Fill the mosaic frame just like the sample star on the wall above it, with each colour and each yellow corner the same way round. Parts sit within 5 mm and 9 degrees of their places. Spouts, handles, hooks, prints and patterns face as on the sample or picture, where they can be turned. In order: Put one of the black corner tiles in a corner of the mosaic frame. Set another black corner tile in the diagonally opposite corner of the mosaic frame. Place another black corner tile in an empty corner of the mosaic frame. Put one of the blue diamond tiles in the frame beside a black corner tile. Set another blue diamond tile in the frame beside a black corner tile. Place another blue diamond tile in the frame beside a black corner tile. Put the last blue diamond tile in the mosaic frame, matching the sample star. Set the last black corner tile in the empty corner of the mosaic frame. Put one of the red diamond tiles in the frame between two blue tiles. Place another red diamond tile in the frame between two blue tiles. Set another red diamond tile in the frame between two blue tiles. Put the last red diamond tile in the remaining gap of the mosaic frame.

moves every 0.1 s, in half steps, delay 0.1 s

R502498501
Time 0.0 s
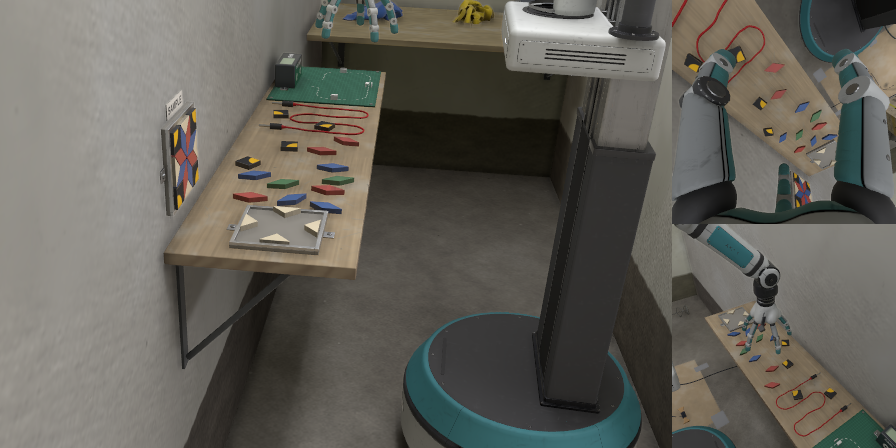C526 R515588683500600500483500401158t500410647i585472647m553573647r447573647l415472647e592461665

B502505500
B507517500
B513530500
B515537500
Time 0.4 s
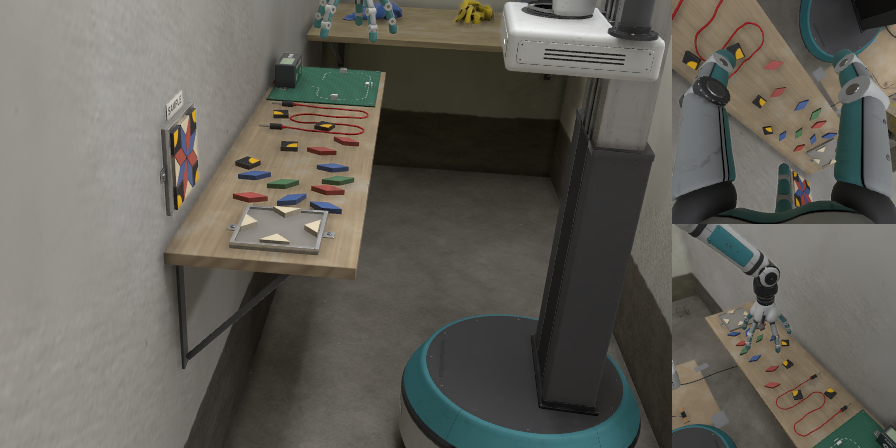C526 R514588680500600500483500401158t500410647i585472647m553573647r447573647l415472647e591461662

B513533500
B508519500
hold
hold
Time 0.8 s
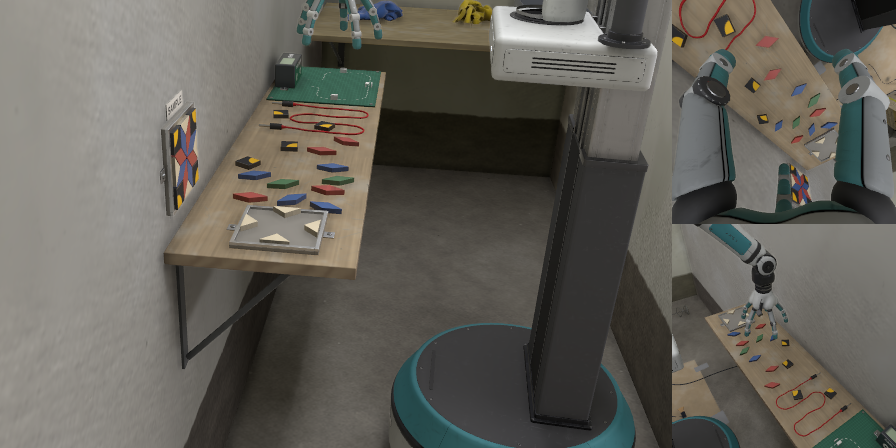C526 R505588667500600501483501401158t500410647i585472647m553573647r447573647l415472647e583461650

hold
hold
hold
hold
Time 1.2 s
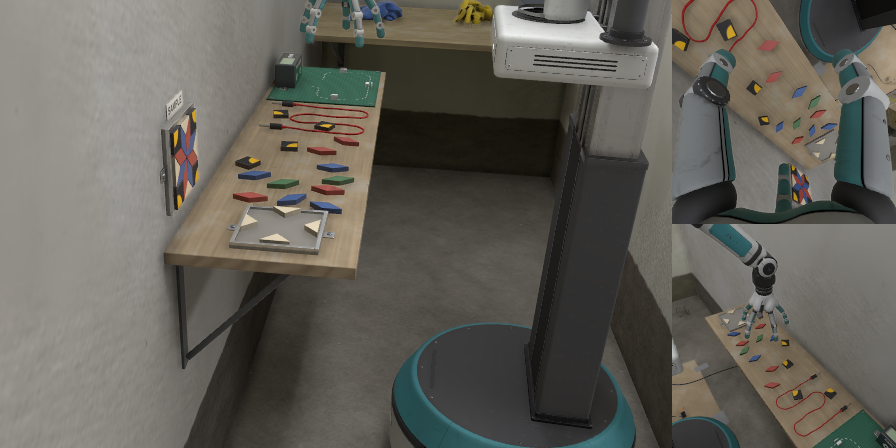C526 R507588669500600500483500401158t500410647i585472647m553573647r447573647l415472647e583461651

hold
hold
R501502502t500502500i498501500m499498500r501498500l502501500
R499506502500498500500t500505500i495502500m497496500r503496500l505502500
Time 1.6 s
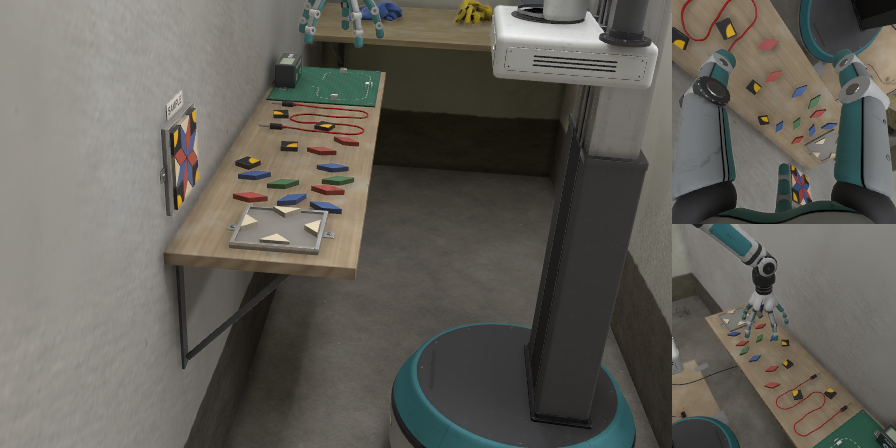C526 R506588669500600500483500401158t500410647i585472647m553573647r447573647l415472647e583461650

R495514504t500508500i492503500m495493500r505493500l508503500
R491522507500496500500t500510500i491503500m494492500r506492500l509503500
R489528507500494500500t500510500i490503500m494492500r506492500l510503500
R488532508500494500500t500507500i490503500m494492500r506492500l510503500
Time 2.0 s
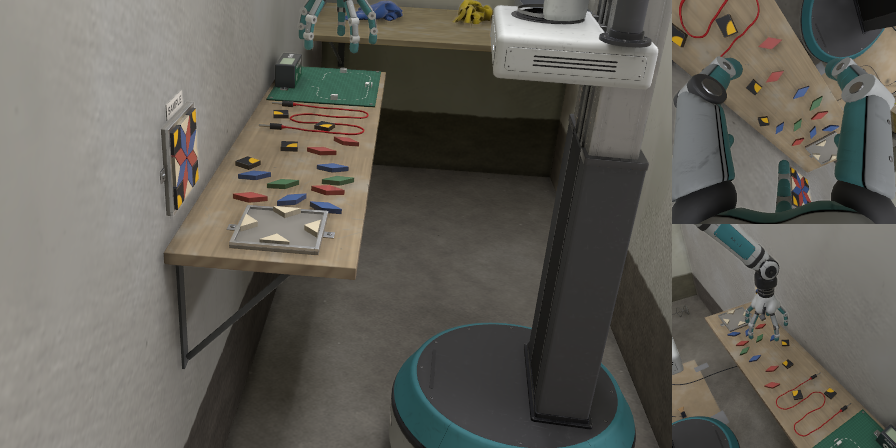C526 R504592670500600500486500401142t500421647i575476647m547564647r453564647l425476647e580462651

R488532508501494502500t500506500i490503500m494491500r506491500l510503500
R488532508501494502500t500505500i490503500m494491500r506491500l510503500
R488532508500494500500t500506500i490503500m494491500r506491500l510503500
R486532508500494500500t500507500i490503500m493491500r507491500l510503500
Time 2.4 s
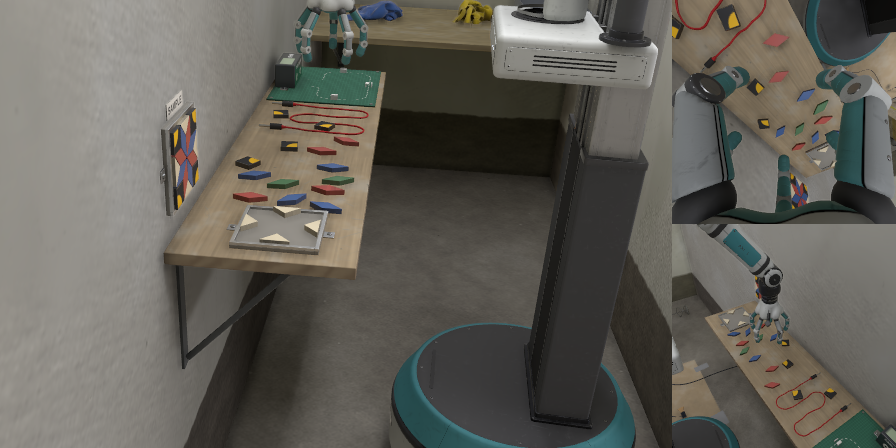C526 R501600671500600500490500400120t500429647i563479647m539554647r461554647l437479647e573466653

R486532508499494502500t500508500i489503500m493491500r507491500l510503500
R488532508498494501500t500508500i489504500m493491500r507491500l511504500
R488532508500494500500t500509500i489504500m493491500r507491500l511504500
R486532508501494502500t500509500i489504500m493491500r507491500l511504500
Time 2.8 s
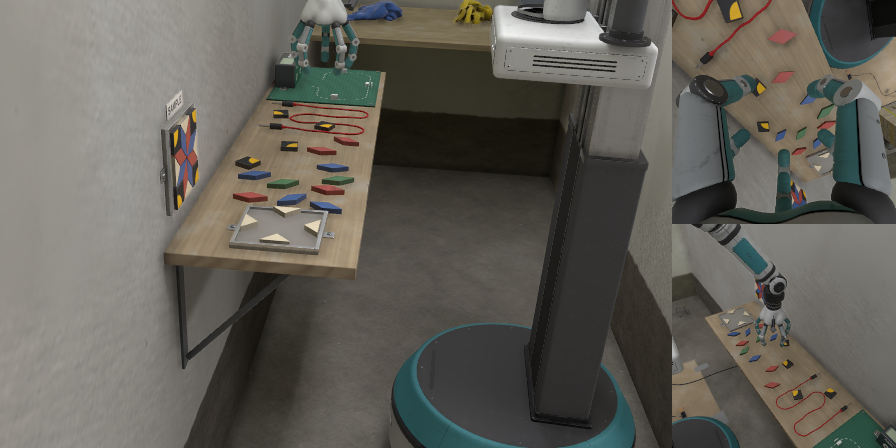C526 R498607673501600500495500400096t500438647i551483647m531543647r469543647l449483647e566470655

R486532508501494502500t500508500i489504500m493491500r507491500l511503500
R486532508500494500500t500509500i489504500m493490500r507490500l511503500
R486530508500494500500t500510500i489503500m494491500r506491500l511503500
R488532508500494500500t500511500i494502500m497495500r503495500l506502500
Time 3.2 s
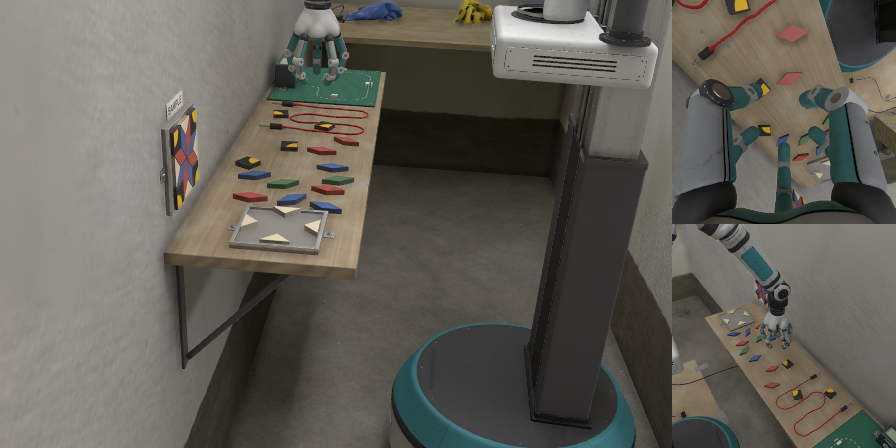C526 R494614674500600500500500400070t500449647i538488647m523532647r477532647l462487647e560474657

R488532508501496502500t500511499i496501499m498497499r502497499l505502499
R488532508501494502500t500511499
R486530508500494500500t500506500
R486532508500494500500t500504500
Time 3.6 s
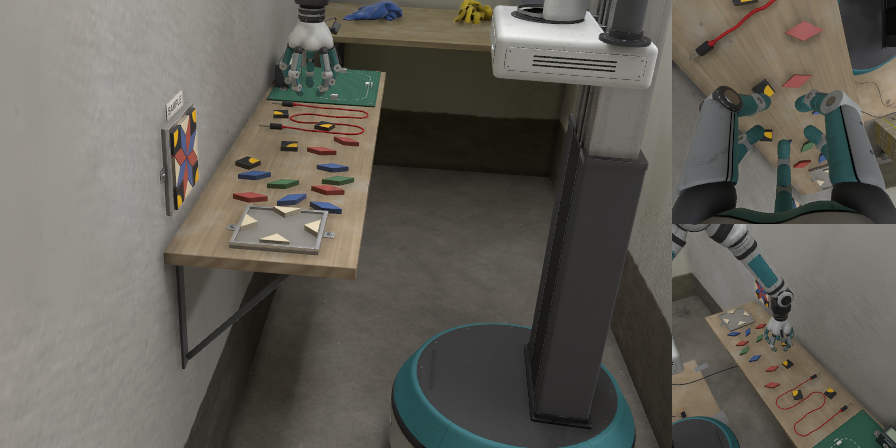C526 R491622676500600500504500400055t500463646i533489646m521528646r479528646l467489646e554479659

R485532506501494502500t500503499i493502498m495494498r505494498l507502498
R487532506501494502500t500501500i500500501m499500500r501500500l500500501
R485532506500494500500t500504499i496501499m498497499r502497499l504501499
R488532508500494500500t500500501i503499501m502502501r498502501l497499501
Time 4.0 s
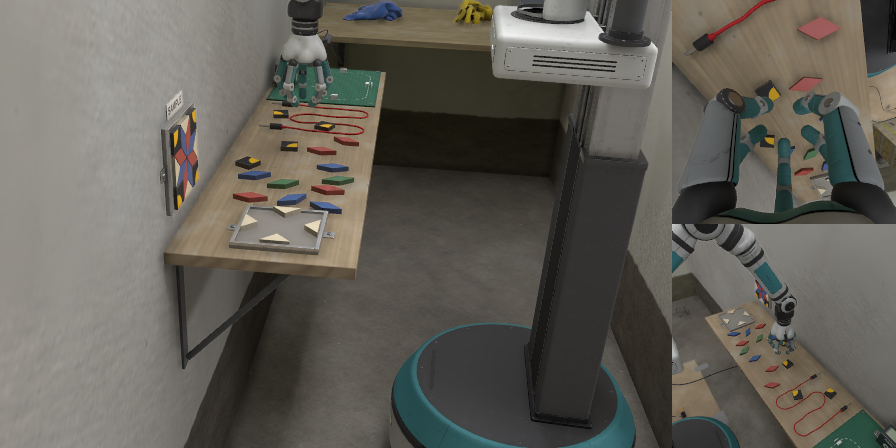C526 R487629677500600500508500400048t500466646i530490646m518526646r482526646l470490646e548485661

R486532508500494500500
R486532508500494500500
R486534508501494502500
R488536508499494502500
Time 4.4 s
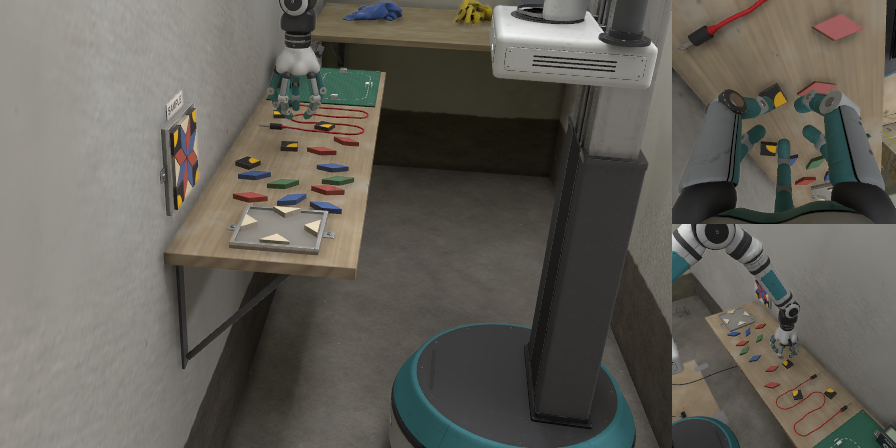C526 R484637679501600500513500401051t500466647i532490646m520527646r480527646l468490646e543492662

R489540505
R489540505500496500500
R493534504
R497524503501498502500
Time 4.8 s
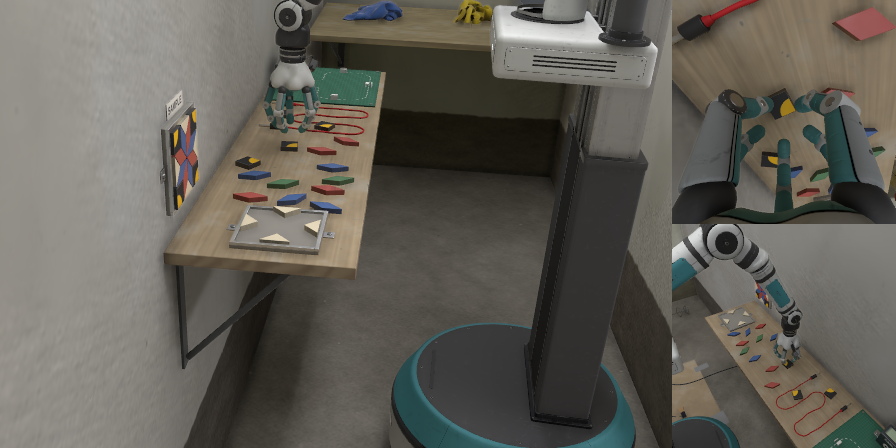C526 R481646680500600500516500401051t500466647i532489646m520527646r480527646l468490646e538499664

R501514502
R502506501
R502502501500500500500
hold
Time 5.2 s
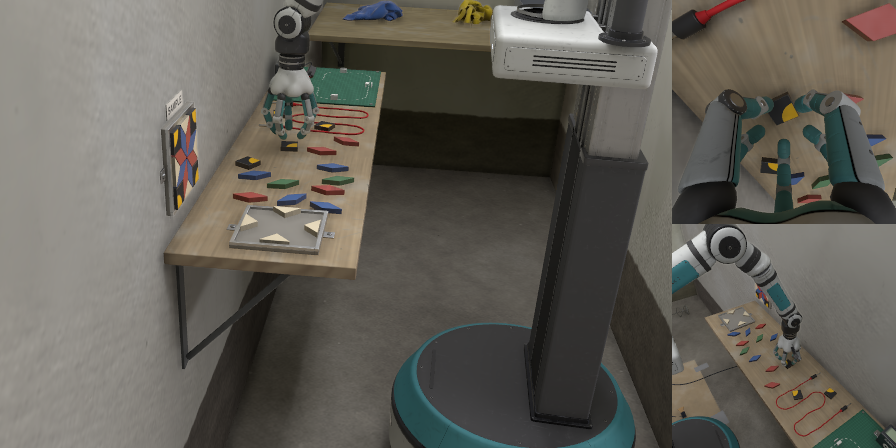C526 R480649680500600500517500401051t500466647i532489646m520527646r480527646l468490646e537502665

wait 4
R502496501
hold
hold
hold
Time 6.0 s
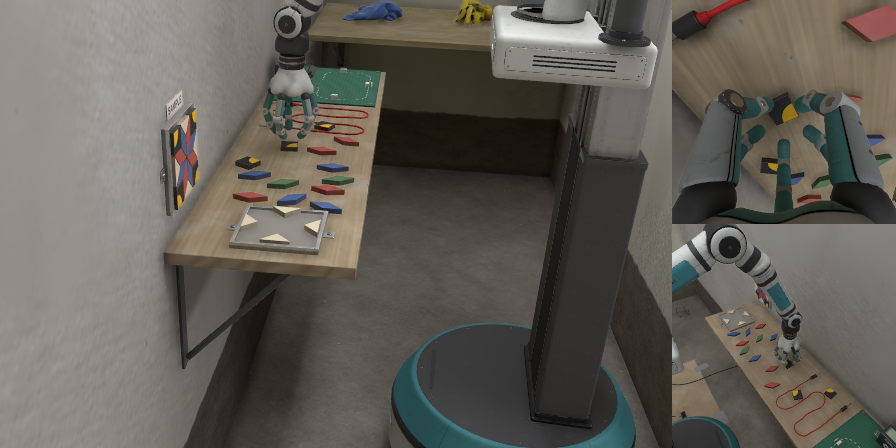C526 R480648680500600500517500401051t500466647i532489646m520527646r480527646l468490646e537502665

R504502499
R504506499
R504512499
R502516501
R502518501
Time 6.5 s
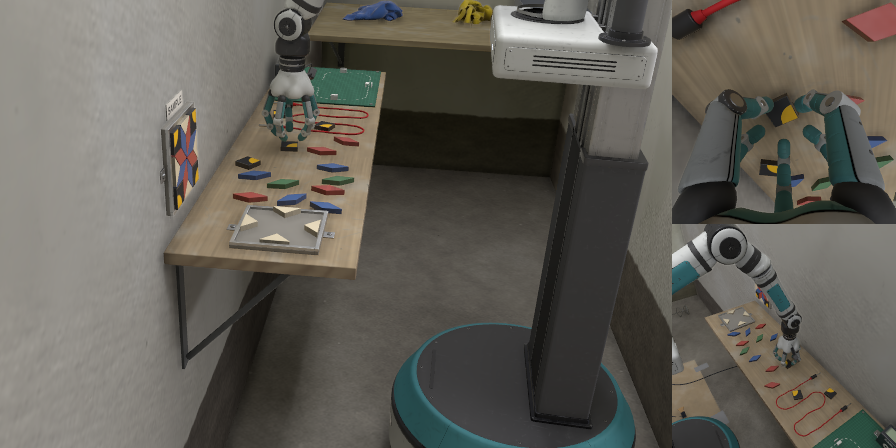C526 R481650680500600500517500401051t500466647i532489646m520527646r480527646l468490646e536503665

R502520499
R502520499
R501516502
R501510502
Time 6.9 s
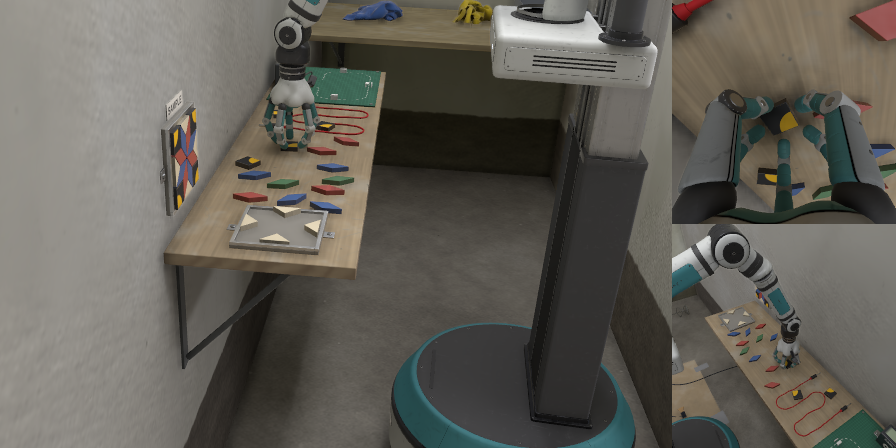C526 R481655680500600500517500401051t500466647i532489646m520527646r480527646l468490646e535506665

R502506501
hold
hold
R502498499
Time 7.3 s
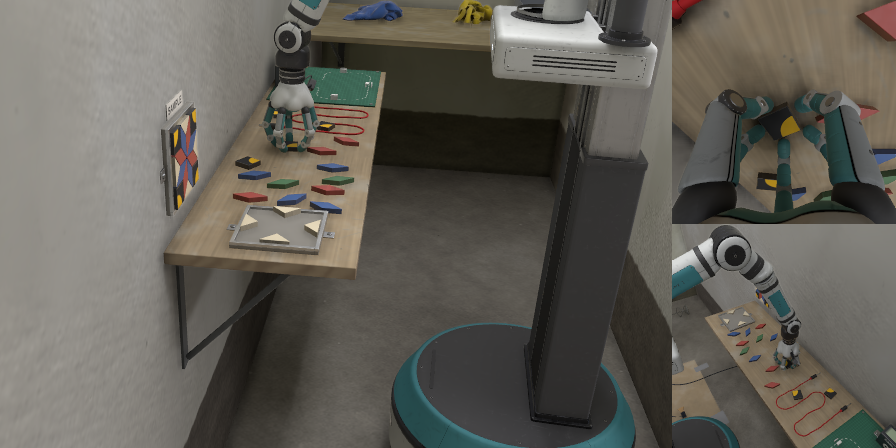C526 R481657680500600500517500401051t500466647i532489646m520527646r480527646l468490646e534508665

hold
Rt500503499i499500500m499499500r501499500l501501500
Rt500506499i496501500m497497500r503497500l504502500
Rt500505500
Rt500504500i496502500m498496500r503496500l505501500
Rt500499500i496502500m501500500r502496500l500499500
